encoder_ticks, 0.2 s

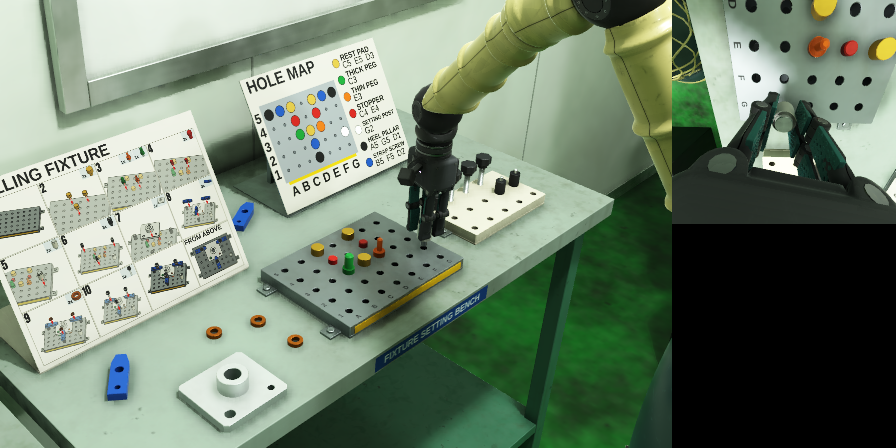R joints 153 -4 -32 116 25 -45 -97, 597 -455 78, 1 0 -100, 77 -63 0, 25. Torso joints 480. Camera 290 883 913, 29 -80 -53, -93 -36 3
3788,2002,1681,3372,2335,1540,942,25,480

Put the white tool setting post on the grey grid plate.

3787,2004,1682,3374,2335,1544,941,0,480
